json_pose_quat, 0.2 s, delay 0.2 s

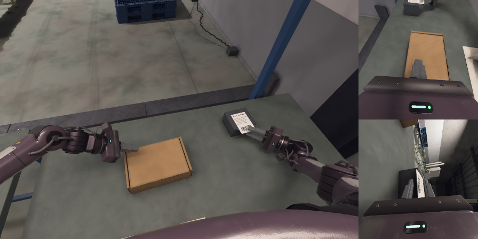R 487 -439 77, 70 70 -13, 18 1 98, 26. L 475 81 150, 4 -76 -65, -100 -6 0, 0. Base. Head -13 53. Camera 127 -18 764, 58 -13 -80, -22 -97 0
{"right": {"position": [0.487, -0.439, 0.077], "rotation": [0.217, 0.328, 0.678, 0.621], "gripper": 0.026}, "left": {"position": [0.475, 0.081, 0.150], "rotation": [0.289, 0.661, -0.623, 0.304], "gripper": 0.000}, "base": [0.000, 0.000, 0.000], "head": [-0.226, 0.926]}

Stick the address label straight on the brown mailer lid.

{"right": {"position": [0.487, -0.439, 0.078], "rotation": [0.217, 0.328, 0.678, 0.622], "gripper": 0.000}}
